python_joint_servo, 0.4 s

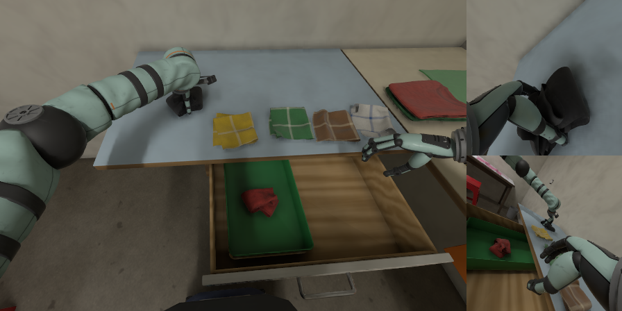R joints -15 84 30 114 146 -64 -27, 425 -354 218, 3 31 -95, 63 73 26, 44, tips 12 11 105, 18 67 105, 4 68 105. L joints 98 26 -76 47 76 -84 101, 750 103 139, 1 1 -100, -89 -45 -1, 73, tips 13 2 106, 17 -80 107, 4 -87 106. Torso joints 127. Base. Head -5 38. Camera 227 -9 566, 57 -7 -82, -8 -100 2
right.servo_j([-0.259, 1.471, 0.532, 1.989, 2.545, -1.114, -0.463])
right.gripper.move(0.044)
right.move_thumb(0.012, 0.011, 0.105)
right.move_index(0.018, 0.067, 0.105)
right.move_middle(0.004, 0.068, 0.105)
left.servo_j([1.713, 0.457, -1.328, 0.824, 1.320, -1.469, 1.762])
left.gripper.move(0.073)
left.move_thumb(0.013, 0.002, 0.106)
left.move_index(0.017, -0.080, 0.107)
left.move_middle(0.004, -0.087, 0.106)
torso.move(0.127)
base.move(0.000, 0.000, 0.000)
head.move(-0.087, 0.664)

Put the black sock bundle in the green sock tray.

right.servo_j([-0.258, 1.473, 0.531, 1.989, 2.546, -1.114, -0.463])
right.gripper.move(0.043)
right.move_thumb(0.013, 0.012, 0.105)
right.move_index(0.018, 0.068, 0.105)
left.servo_j([1.712, 0.457, -1.328, 0.823, 1.320, -1.468, 1.760])
left.gripper.move(0.057)
left.move_thumb(0.013, -0.006, 0.107)
left.move_index(0.017, -0.072, 0.106)
left.move_middle(0.004, -0.080, 0.105)
